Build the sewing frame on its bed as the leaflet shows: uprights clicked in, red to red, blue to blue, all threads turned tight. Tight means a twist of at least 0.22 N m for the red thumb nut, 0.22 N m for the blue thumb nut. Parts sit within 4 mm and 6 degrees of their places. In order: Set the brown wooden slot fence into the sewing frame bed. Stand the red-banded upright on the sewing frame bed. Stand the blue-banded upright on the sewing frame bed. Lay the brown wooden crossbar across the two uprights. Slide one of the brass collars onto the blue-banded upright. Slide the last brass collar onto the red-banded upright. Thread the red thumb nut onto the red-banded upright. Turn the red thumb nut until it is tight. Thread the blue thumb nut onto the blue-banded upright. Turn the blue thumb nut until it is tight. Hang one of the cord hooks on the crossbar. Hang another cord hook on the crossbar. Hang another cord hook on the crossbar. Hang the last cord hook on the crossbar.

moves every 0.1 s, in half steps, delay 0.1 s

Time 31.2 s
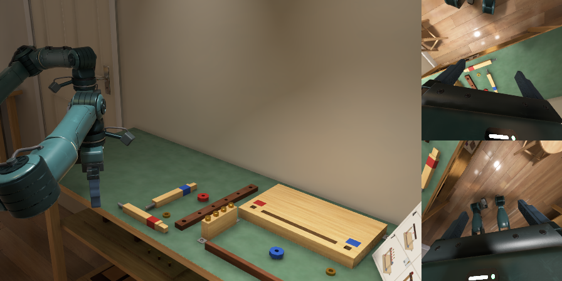C521 R432623486500600501524501403110e424579412 L407612564500600499476501597110e350569612

hold
B502499503
B506497511
B511493522
B517490533
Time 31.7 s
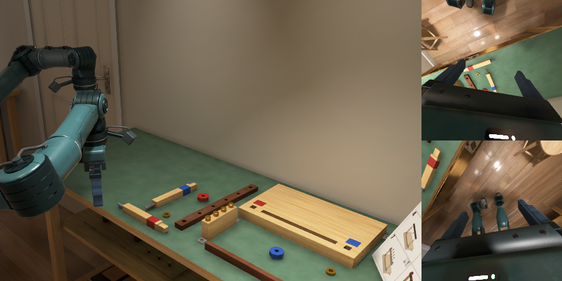C521 R434623489500600501527501404110e429579414 L407612566501600499473501596110e348569612

B523487543
B528485553
B533483561
B536481567
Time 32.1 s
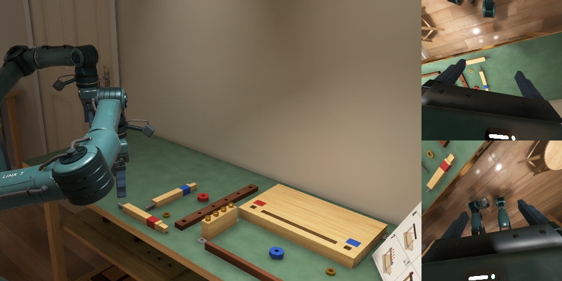C521 R444623500500600501539501408110e445579423 L407612572501600499461501592110e344569611

B539479573
B542478578
B543478580
B544478581
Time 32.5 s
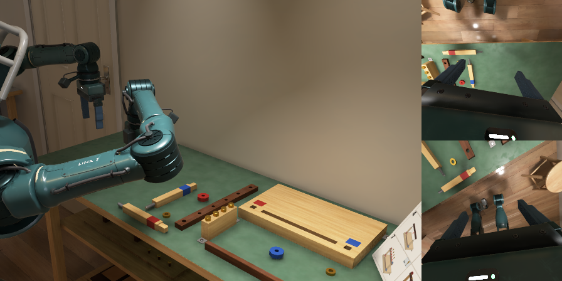C521 R457623521500600501558501419110e473579446 L406612584501600499442501582110e336569608

B544478581
B543479579
B540480575
B537481570
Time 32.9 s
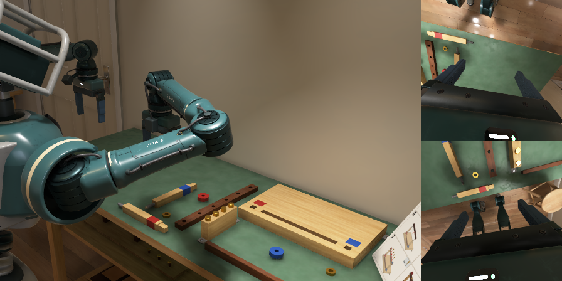C521 R465623547499600501576501435110e499579478 L401612597501600500425501566110e327569603

B534482563
B529484554
B524486547
B519489537
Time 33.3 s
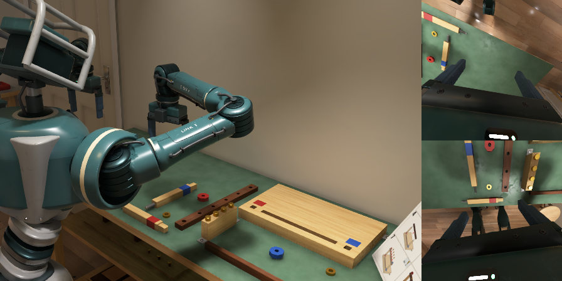C521 R467623569499600500587501450110e516579513 L395612606501600500413501550110e320569597

B513493526
B507496514
hold
hold
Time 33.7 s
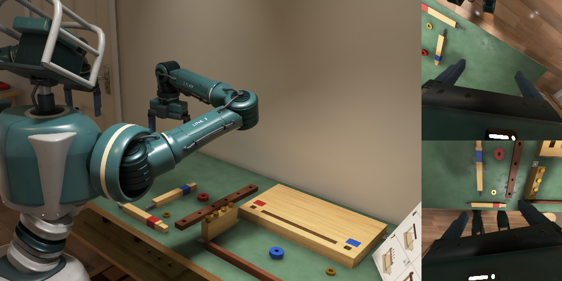C521 R467623575499600500589501455110e518579521 L393612608501600500411501545110e319569595

hold
hold
hold
R510506487500520500460
R522514474500546500460
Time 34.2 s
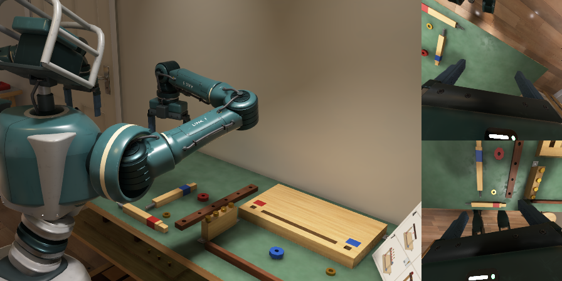C521 R467623575499600501589501455110e518579521 L393612607501600500411501545110e319569595

R534524458500572500460
R544530445500592500460
R548532439500604500460e534508425
R550532437500608500460e530508420
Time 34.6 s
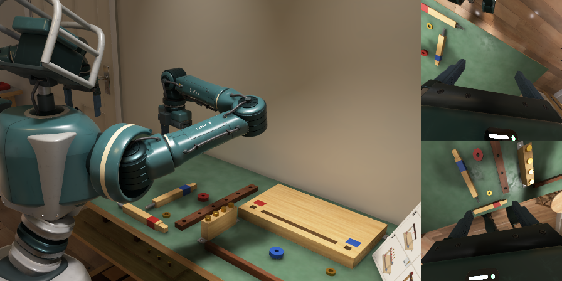C521 R475628565500600501550501414078e526581507 L393612607501600500411501545110e319569595

R550534437500608500460e527514418
R550534437500606500465e522522417
R551532438500608500500e517526418
R550532437497610500500e513524412
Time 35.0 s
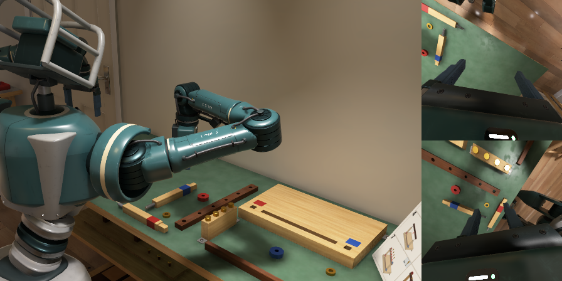C521 R484635554500600501484501401046e530584494 L393612607501600500411501545110e319569595

R550534437497610500500
R548534439500608500500
R548534439500606500500
R550534437498608499500
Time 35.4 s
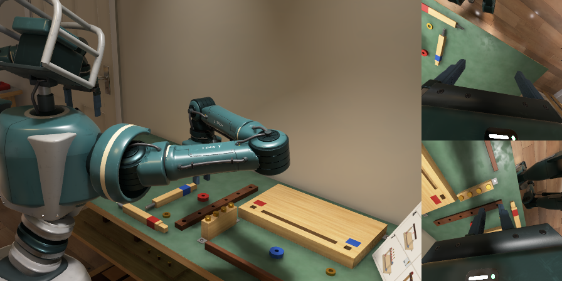C521 R496643539499600501413500451029e531593470 L393612607501600500411501545110e319569595

R550534437498610499500
R548534439498608499500
R550534437498608499500
R550532440498606499500
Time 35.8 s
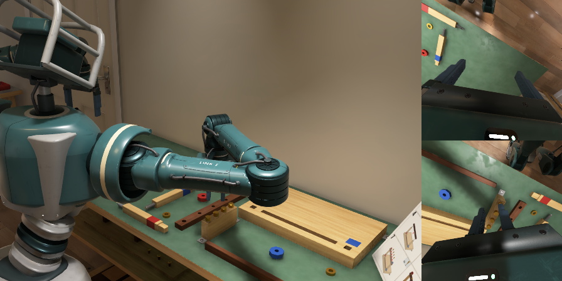C521 R505649527499600500402499519029e528599455 L393612607501600500411501545110e319569595

R551534438500608500500
R550534437500608500500e454530428
R550532437498608499500e454532435
R550532440498608499500
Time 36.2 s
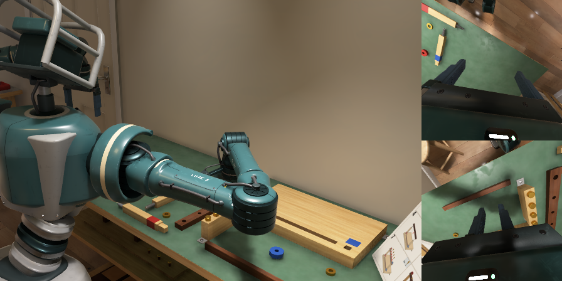C521 R516656513499600500444499583029e519605438 L393612607501600500411501545110e319569595

R550534440498608499500
R548536439498608499500e456518455
R546532442498602499500e460516460
R544532445498594499500e466512469
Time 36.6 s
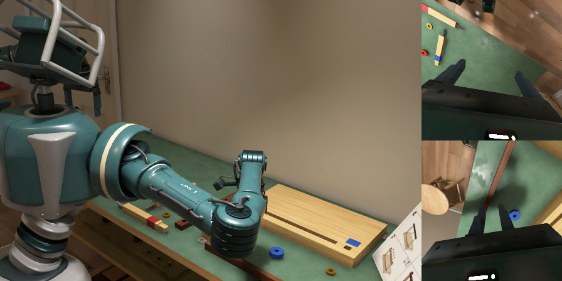C521 R526664500500600500521500598029e510609427 L393612607501600500411501545110e319569595

R532534461498566499500e477508480
R517536480500536500500
R505524494500514500500
R501508498
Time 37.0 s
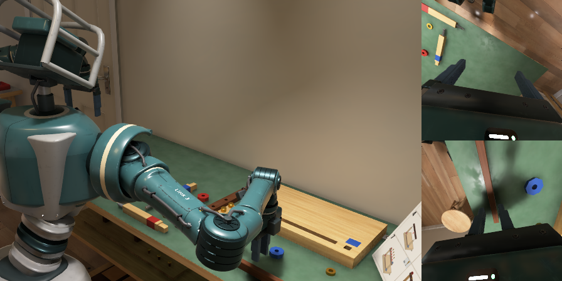C521 R533671492500600500566500575029e505611423 L393612607501600500411501545110e319569595

hold
hold
R502516501501500498500
R503532500
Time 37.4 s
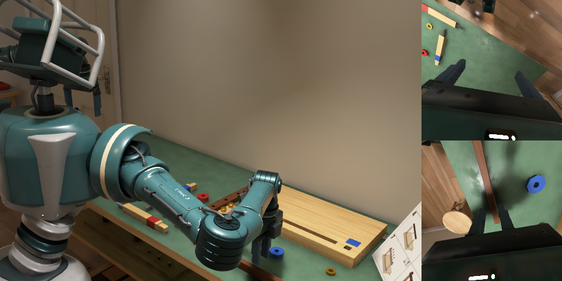C521 R533673492500600500567500574029e505611423 L393612607501600500411501545110e319569595

R504538498
R503534500
R500530500
R500524500e502504501
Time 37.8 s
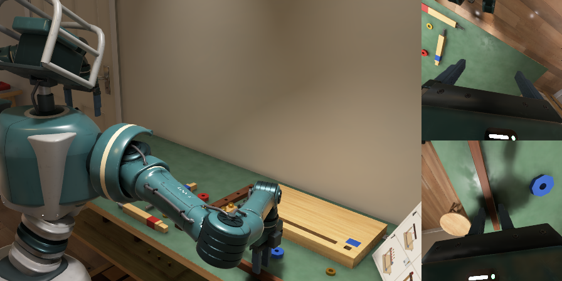C521 R534680491500600500567500574029e505611423 L393612607501600500411501545110e319569595

R500514500
hold
hold
hold
R500500500500500500471
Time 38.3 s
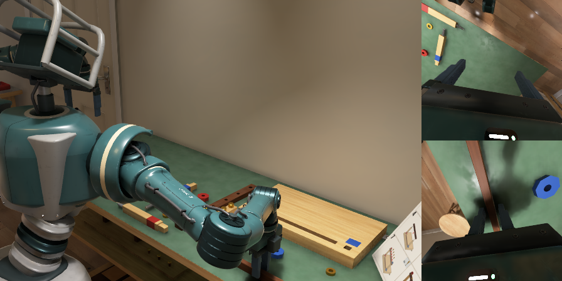C521 R534682491500600500567500574029e506611424 L393612607501600500411501545110e319569595

hold
hold
hold
hold
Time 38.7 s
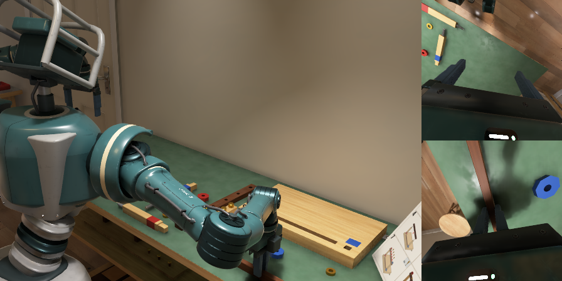C521 R534682491500600500567500574015e506611424 L393612607501600500411501545110e319569595

hold
R502486501
R505462504
R524450521
R559458552
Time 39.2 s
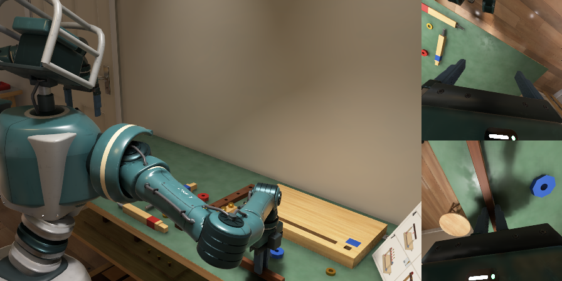C521 R535677492501600500567499574015e507610424 L393612607501600500411501545110e319569595

R586470579
R597476590
R597478590
R600478590
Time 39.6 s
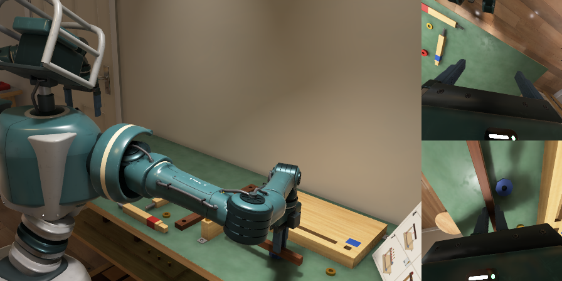C521 R550672506500600500567500574015e519606438 L393612608501600500411501545110e319569595

R597480588
R594482585e537464620
R577488570e527470608
R556500549
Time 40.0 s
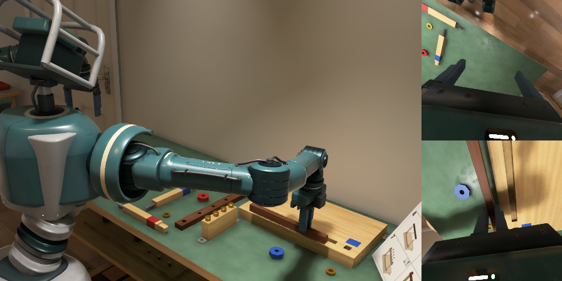C521 R570668524499600500567501574015e530599463 L393612607501600500411501546110e319569595

R529514524
R512516507
R503510500
hold
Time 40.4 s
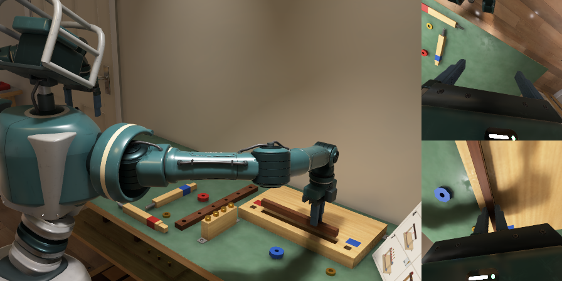C521 R578669531501600500567500574015e532597474 L393612607501600500411501545110e319569595

R500502500
hold
hold
R497506500505500504500
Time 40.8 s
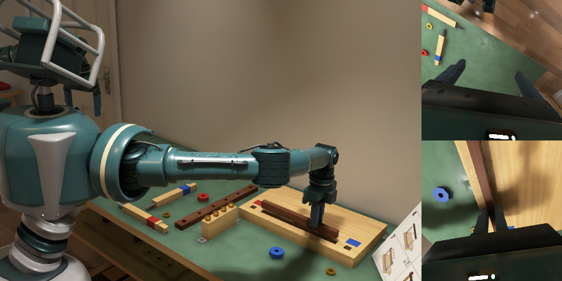C521 R578670531501600500567499574015e532597474 L393612607501600500411501545110e319569595

R497514500508500506500
R500520500
R500520500
R501514498
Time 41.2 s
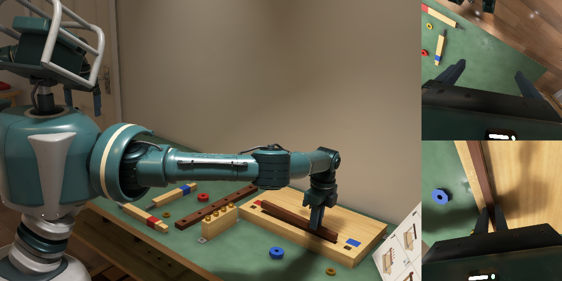C521 R578672531498600503567499574015e532598474 L393612607501600500411501545110e319569595

R504508495
R504506498498500499500
R503508500497500498500
R500512500495500496500
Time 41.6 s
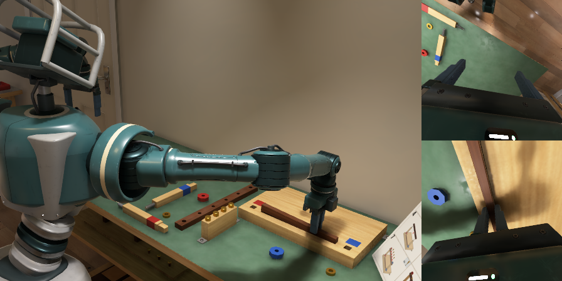C521 R578675531498600503567499574015e532599474 L393612607501600500411501545110e319569595

R500514500495500496500
R500510500
hold
hold
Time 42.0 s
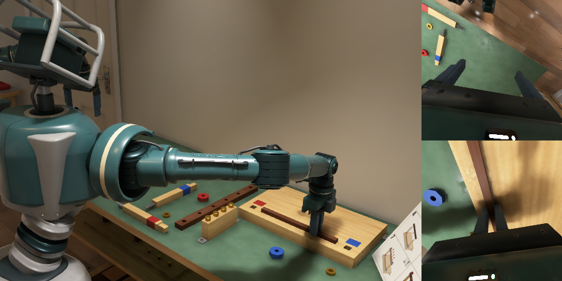C521 R578676531501600500567499575015e532599476 L393612607501600500411501545110e319569595

R501506498500500500514
hold
hold
hold
R496486499
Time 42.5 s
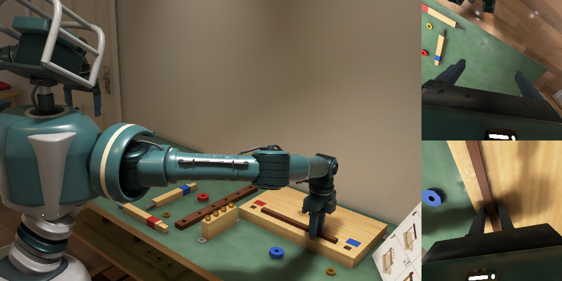C521 R579677531501600500567499575029e532599476 L393612607501600500411501545110e319569595

R490462503
R471434508
R441416516
R419408522
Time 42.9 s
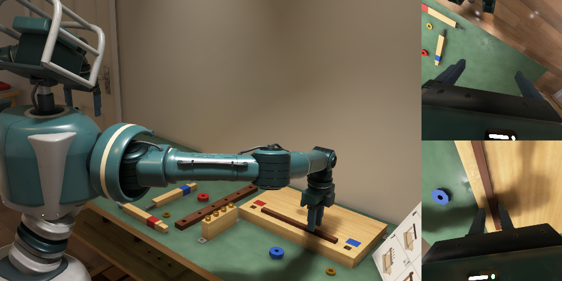C521 R576670532501600500567499575029e532597472 L393612607501600500411501545110e319569595

R411406526
R409404524499498502500
R409404524e497476498
R408400526
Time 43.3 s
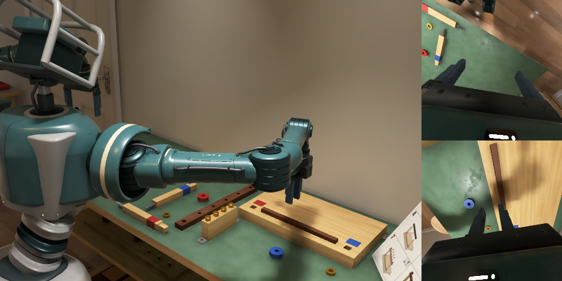C521 R558650537501600501566499575029e531594466 L393612607501600500411501545110e319569595

R408402526
R408402526
R408404526
R408404526499498502500
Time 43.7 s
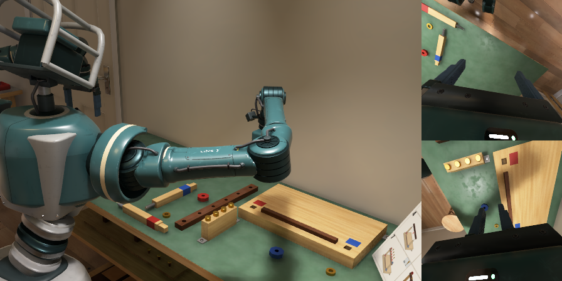C521 R539629542501600501566499575029e530588468 L393612607501600500411501545110e319569595

R412410524e492446541
R424422521
R446444515
R468466509499500502500
